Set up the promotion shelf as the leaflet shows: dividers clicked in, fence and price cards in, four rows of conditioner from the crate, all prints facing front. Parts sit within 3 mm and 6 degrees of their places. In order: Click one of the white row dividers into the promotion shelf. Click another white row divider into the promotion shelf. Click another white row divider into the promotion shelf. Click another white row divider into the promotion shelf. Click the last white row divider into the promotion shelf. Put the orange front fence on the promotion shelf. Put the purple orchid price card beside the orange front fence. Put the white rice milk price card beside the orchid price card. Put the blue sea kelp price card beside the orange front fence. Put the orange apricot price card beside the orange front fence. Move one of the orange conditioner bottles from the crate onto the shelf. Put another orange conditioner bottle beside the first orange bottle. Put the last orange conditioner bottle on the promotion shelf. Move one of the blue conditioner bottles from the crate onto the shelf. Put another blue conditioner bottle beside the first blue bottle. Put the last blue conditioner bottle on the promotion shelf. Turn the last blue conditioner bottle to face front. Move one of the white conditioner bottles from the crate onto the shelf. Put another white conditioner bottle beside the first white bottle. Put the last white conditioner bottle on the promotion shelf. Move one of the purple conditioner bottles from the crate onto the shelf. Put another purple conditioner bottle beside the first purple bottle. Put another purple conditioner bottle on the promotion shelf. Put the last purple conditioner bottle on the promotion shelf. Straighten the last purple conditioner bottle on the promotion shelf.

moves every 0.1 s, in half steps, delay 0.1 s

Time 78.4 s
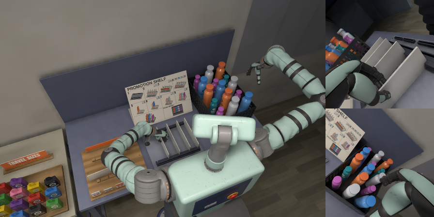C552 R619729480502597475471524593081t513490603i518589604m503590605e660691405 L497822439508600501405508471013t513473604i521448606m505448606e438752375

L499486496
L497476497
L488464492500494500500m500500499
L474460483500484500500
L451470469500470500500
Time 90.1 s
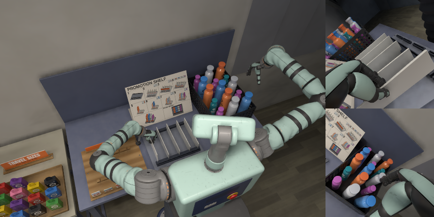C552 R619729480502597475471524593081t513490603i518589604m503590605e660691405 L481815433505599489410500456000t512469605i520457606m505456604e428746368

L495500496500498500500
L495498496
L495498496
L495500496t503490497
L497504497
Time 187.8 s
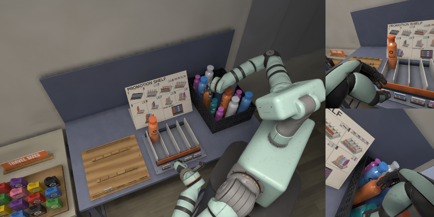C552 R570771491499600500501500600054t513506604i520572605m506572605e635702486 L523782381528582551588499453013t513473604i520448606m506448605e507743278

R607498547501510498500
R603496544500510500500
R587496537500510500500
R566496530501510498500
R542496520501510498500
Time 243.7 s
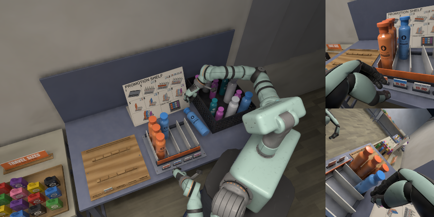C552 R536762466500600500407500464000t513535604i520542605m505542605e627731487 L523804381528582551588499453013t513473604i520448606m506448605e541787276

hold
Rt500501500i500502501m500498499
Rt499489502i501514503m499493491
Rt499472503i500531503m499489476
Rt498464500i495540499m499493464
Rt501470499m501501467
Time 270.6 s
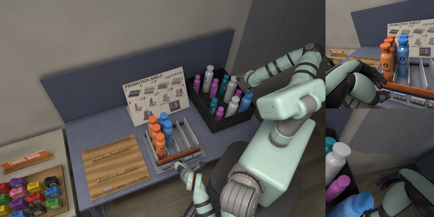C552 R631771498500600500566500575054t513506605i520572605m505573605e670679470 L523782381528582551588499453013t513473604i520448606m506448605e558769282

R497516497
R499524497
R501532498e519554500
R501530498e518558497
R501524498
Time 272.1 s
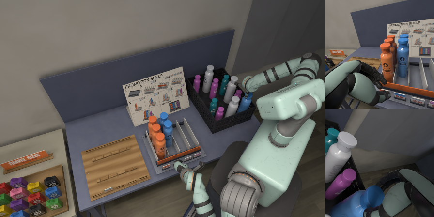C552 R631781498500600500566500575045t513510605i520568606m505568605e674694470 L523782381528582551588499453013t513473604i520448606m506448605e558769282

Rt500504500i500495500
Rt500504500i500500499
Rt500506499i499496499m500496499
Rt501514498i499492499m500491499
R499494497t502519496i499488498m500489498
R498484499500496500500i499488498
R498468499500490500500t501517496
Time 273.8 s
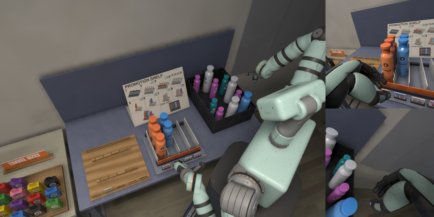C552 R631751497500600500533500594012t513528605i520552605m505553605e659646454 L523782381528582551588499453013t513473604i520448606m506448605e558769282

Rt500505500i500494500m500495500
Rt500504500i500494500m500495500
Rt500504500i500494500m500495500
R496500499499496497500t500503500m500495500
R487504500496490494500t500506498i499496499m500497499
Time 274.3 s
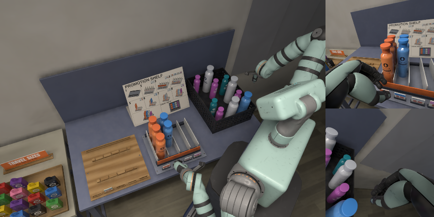C552 R631751498500600500533500594000t513534605i520544606m505546605e659646454 L523782381528582551588499453013t513473604i520448606m506448605e558769282

R478510503492482491500t501515495i498492497m500494497e510524520
R467516504490474486500t502518493i497491496m499493496e516536528
R460520502487466483500t501510497i498494498m500496498e517546533
R454520500483458482500t501501499i500498499m500499499e520558536
R449518496479452481500t501501499i500498499e524568537
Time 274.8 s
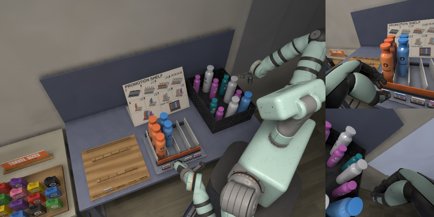C552 R624756498512599492513506599000t512539604i520542605m505543605e662654461 L523782381528582551588499453013t513473604i520448606m506448605e558769282

R447516494476446482500t500501499i500498499m500499500
R450514492472442483500t500504499
R454506492469438486500e529602528
R463500492465434491500e530606518
R477494493465430497500t501504498e527610507
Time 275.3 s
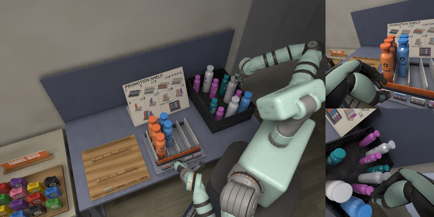C552 R611760496536591481465532588000t512536605i520540605m505543605e669678470 L523782381528582551588499453013t513473604i520448606m506448605e558769282

R489490494465426503500t501503498i500501500e529616495
R507488498467426510500e528614484
R520490502470426520500t500504499e528608473
R532492504476428528500e524600464
R542500505485432533500m500499499e520596458
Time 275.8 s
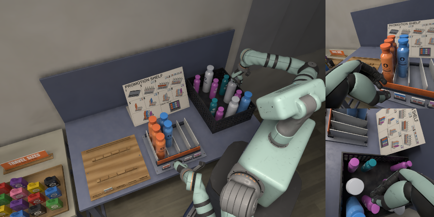C552 R611758496543588482418547532000t512535604i520540605m505543605e677709468 L523782381528582551588499453013t513473604i520448606m506448605e558769282

R549502505493440535500e517582455
R552508502498446537500i501501500e513570454
R548510501503454537500e510560455
R544510500505464531500e506546462
R537512497507474525500e504536468
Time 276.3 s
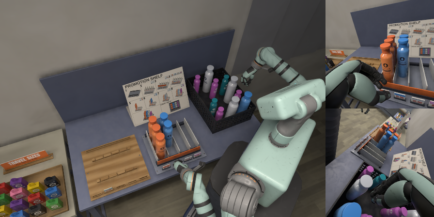C552 R624760498515599494403514478000t512536604i520540605m505543605e682732454 L523782381528582551588499453013t513473604i520448606m506448605e558769282

R526508498506482519500e502526475
R515504499505488510500
R504500499503494503500
R499498497
hold
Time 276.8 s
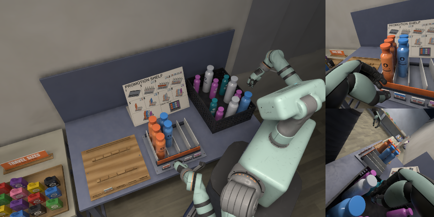C552 R630762498499600500407499463000t512536604i520540605m505543605e683738449 L523782381528582551588499453013t513473604i520448606m506448605e558769282

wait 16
Rt500503499
Rt500496500i502507502m500505501
Rt500481501i502520503m500518502
Rt500471500i501528501m501527500
Rt500473500i500527500m500523500
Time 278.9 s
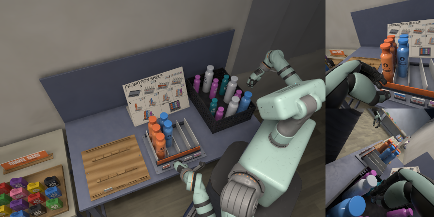C552 R630762498500600500407500463000t512535604i521543606m505545605e683738449 L523782381528582551588499453013t513473604i520448606m506448605e558769282

Rm500515499
Ri499510498
Rt501498500
Ri499501499
hold
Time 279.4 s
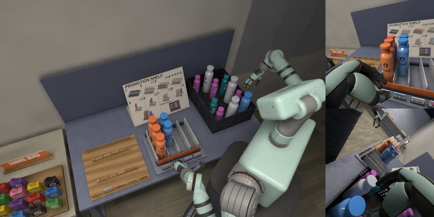C552 R630762498500600500407500463054t512506605i521573606m506572606e683738449 L523782381528582551588499453013t513473604i520448606m506448605e558769282

R498498499
R498512499
R498532499
R497548501
R497558501
R498554499501500498500
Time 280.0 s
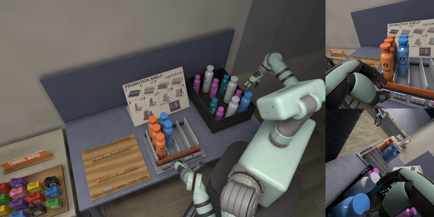C552 R630768498500600500407500463054t512506605i520572606m506573606e681742447 L523782381528582551588499453013t513473604i520448606m506448605e558769282

R498544499e479532487
R497530497
R499518497
R498506499
hold
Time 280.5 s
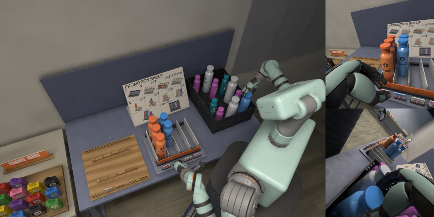C552 R630781498500600500407500463054t512506605i520572606m506573606e676749444 L523782381528582551588499453013t513473604i520448606m506448605e558769282

hold
Rt500501500i500498500m500498500
Rt500504500i500496500m500495500
Ri500496500
Rt500504500i500495500m500495500
Rt500503500i500495500m500495500
Rt500504500i500495500m500494500
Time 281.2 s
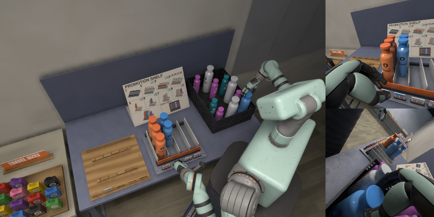C552 R630781499500600500407500463046t513509605i520568606m506568606e676749444 L523782381528582551588499453013t513473604i520448606m506448605e558769282

Ri500495500m500494500
R499498497i499498499m500498499
Rt501514498i499494499m500494498
Rt502524495i499490498m499490496
R498496499t502528493i499487498m499487496
R498486499
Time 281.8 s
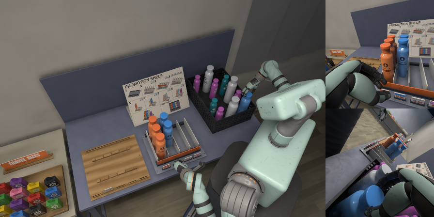C552 R630782498501600500407500463039t513512605i520564605m505564605e676750444 L523782381528582551588499453013t513473604i520448606m506448605e558769282

R498470499t502528493i498484497m500485496
R497442497t502527493
R497416497
R499394497e529440526
R499380497500498500500
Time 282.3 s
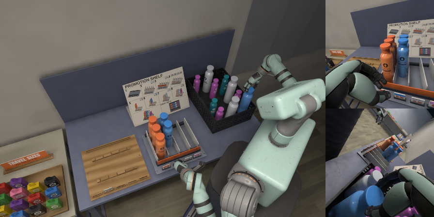C552 R630768499501600500407501463038t513513605i520563605m505563605e681743447 L523782382528582551588499453013t513473604i520448606m506448605e558769282

R499378497500496500500
R498380499499496502500
R496382499497494501500e514420528
R495384496498494499500
R486400491500496500500
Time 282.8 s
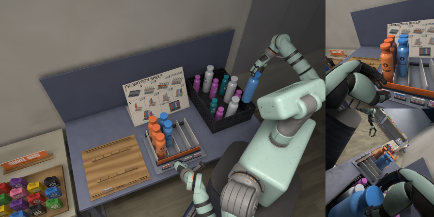C552 R630735498500600500409500459038t513513605i520563605m505563606e687720455 L523782381528582551588499453013t513473604i520448606m506448605e558769282

R472420483500496500500
R456446473500494500500
R442470464
R424486455498496499500
R408494445500494500500
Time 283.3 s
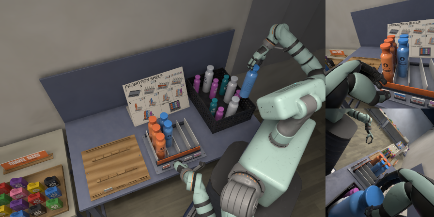C552 R619720492501600500411501455038t513513605i520563606m505563606e686707460 L523782381528582551588499453013t513473604i520448606m506448605e558769282

R400496440499496502500e467494531
R396496437499496502500
R395496435499496502500
R394494436499496504500
R405494442501496504500e448440531
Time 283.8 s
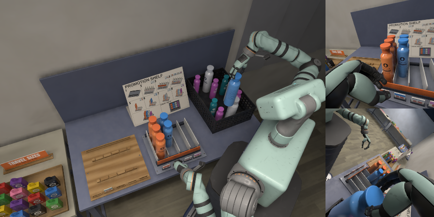C552 R591720475502600500413502451038t513512605i520563606m505563606e676700469 L523782382528582551588499453013t513473604i520448606m506448605e558770282

R418496448501496504500e450444526
R419496451e436488536
R410496448499498504500e408546552
R396496439499494502500e381562556
R391504435501494503500
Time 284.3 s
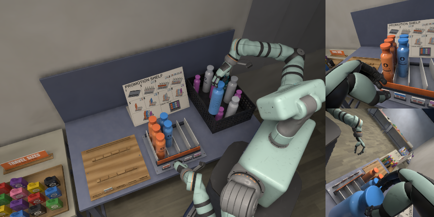C552 R567721461502600500414501448038t513512605i520563606m505563606e658694480 L523782381528582551588499453013t513473604i520448606m506448605e558769283

R389514433501496503500
R392534431501496504500
R394554430501494504500
R396572431
R399586434501496503500e391580467
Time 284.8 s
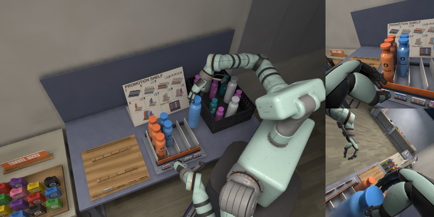C552 R537732443502600500417501444038t513512605i520563606m505563606e622707485 L523782381528582551588499453013t513473604i520448606m506448605e558769283

R406592438501494503500e402584453
R415590443e421570451
R431574453501496504500
R449556463
R466536474
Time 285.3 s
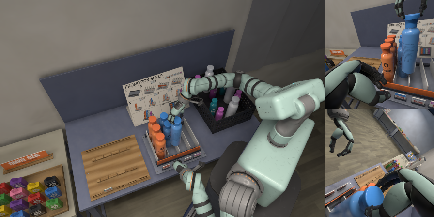C552 R514756429502600499419501441038t513512605i520563606m505563606e598726474 L523782381528582551588499453013t513473604i520448606m506448605e558769282

R482518484501498503500
R494504492
R499498496
hold
hold
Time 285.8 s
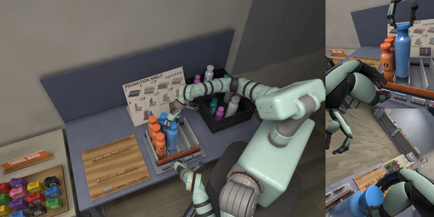C552 R510761426501600500420501440038t513512605i520563606m505563606e593730470 L523782381528582551588499453013t513473604i520448606m506448605e558769282

hold
hold
R505492497
hold
hold
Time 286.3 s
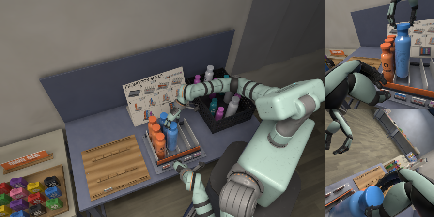C552 R511760426500600500420500440038t513512605i520563606m505563606e594730470 L523782381528582551588499453013t513473604i520448606m506448605e558769282

R503496499500504500500
R503494499500510500500
R503494499500520500500
R503494499500530500500
R503494499500540500500
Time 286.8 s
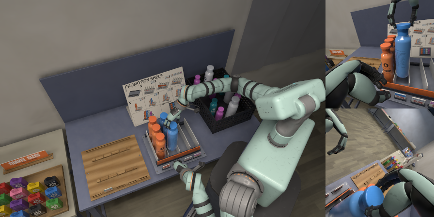C552 R511760426501600500414500450038t513512605i520563606m505563606e594730471 L523782381528582551588499453013t513473604i520448606m506448605e558769282

R503496499502548501500
R501498498502554501500e496510492
R500502500500556500500
R502516501500552500500
R502530501500544500500
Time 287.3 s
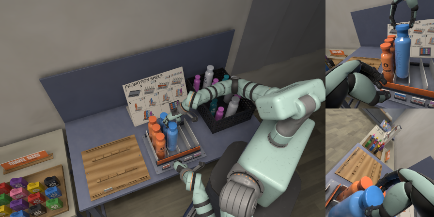C552 R510762427501600500400501496038t513512605i520563606m505563606e594732469 L523782381528582551588499453013t513473604i520448606m506448605e558769282

R499542502500532500500
R499550504502522501500
R501548503502512501500
R504542501
R504530501
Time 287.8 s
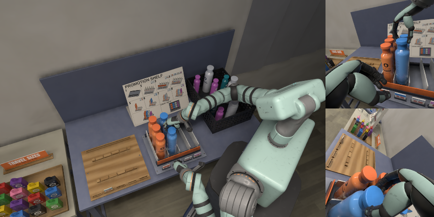C552 R510774428501600500402501519038t513512605i520563606m505563606e594739465 L523782381528582551588499453013t513473604i520448606m506448605e558769282

R503518499
R503508499
R503504499
hold
hold
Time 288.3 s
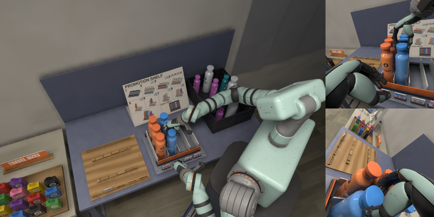C552 R510780428500600500402500519038t513512605i520563605m505563605e596742463 L523782381528582551588499453013t513473604i520448606m506448605e558769282

hold
R500504500t501522495i498489498m500490497
Rt500508499i499496499m500496499
Rt500499500i500501500m500501500
R502502501i500502500m500502500
Rt500499500i500502500m500502500
Rt500499500i500503500m500502500
Rt500496500i500505500m500506500
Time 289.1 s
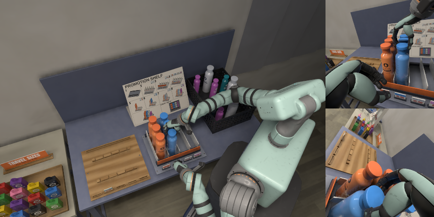C552 R510780428500600500402500519043t512509605i520565605m505565605e596742463 L523782381528582551588499453013t513473604i520448606m506448605e558769282

Ri500505500m500506500
hold
Rt501500500
R503496499t500501500
R503486499t500502500
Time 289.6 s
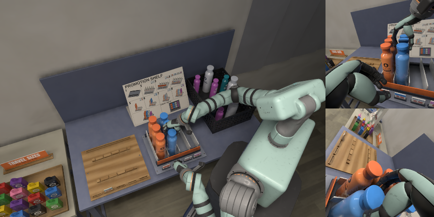C552 R510781428501600500402500519052t513506605i520570605m505571605e596742463 L523782381528582551588499453013t513473604i520448606m506448605e558769282

R503474499
R503460499
R503452499
R503462499500494500500
R503478499500486500500
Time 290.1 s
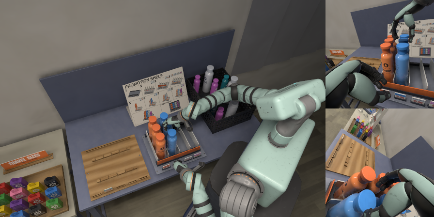C552 R510772428500600500402500519051t513508605i520571605m505571605e594739465 L523782381528582551588499453013t513473604i520448606m506448605e558769282

R502488501500472500500
R502494501500460500500
R504496501500456500500
R503498499498456499500
R503498499497468501500
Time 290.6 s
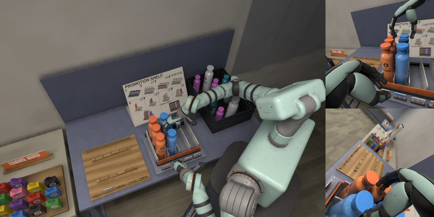C552 R510770428500600501401501486051t512508605i520571605m505571605e596735469 L523782381528582551588499453013t513473604i520448606m506448605e558769282

R503496499499480502500
hold
R500496500500498500500
hold
hold
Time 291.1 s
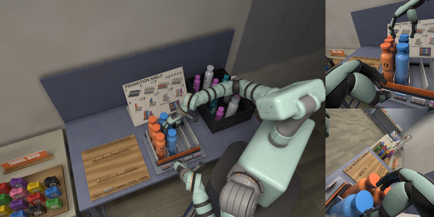C552 R510770428500600500404500473051t512508605i520571605m505571605e597733470 L523782381528582551588499453013t513473604i520448606m506448605e558769282

R503506497
R503516497
R503526497
R503532497
R503530497
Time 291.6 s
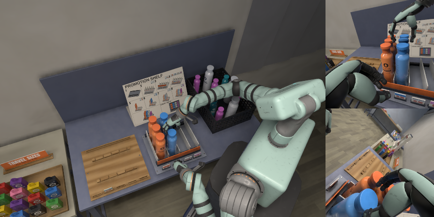C552 R510775427500600500404500473051t512508605i520571605m505571605e597735469 L523782381528582551588499453013t513473604i520448606m506448605e558769282

R503522499
R503512499
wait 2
R502496501
Rt500502500i500497500m500497500
Rt500504500i500495500m500495500
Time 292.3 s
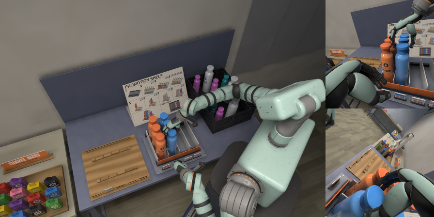C552 R511780427500600500404500473051t512508605i520571605m505571605e598738467 L523782381528582551588499453013t513473604i520448606m506448605e558769282

Rt500504500
Rt500504500i500495500m500495500
Rt500504500i500495500m500495500
Rt500499500i499500500m500495500
Rt500505499i500498499m500498499
Rt501517498i499493499m500494498
Rt502527494i499488498m500490496
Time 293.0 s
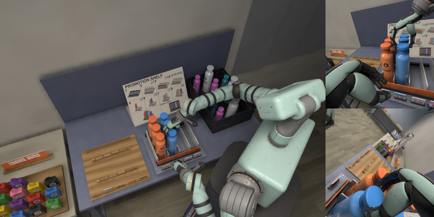C552 R510780427500600500404500473042t512510605i520565605m505564606e598738467 L523782381528582551588499453013t513473604i520448606m506448605e558769282

Rt502528493i499487498m500488496
Rt503528493i499485497m500485496
R501496498i498484497e488462519
Re478424535
Ri498485497e473414531
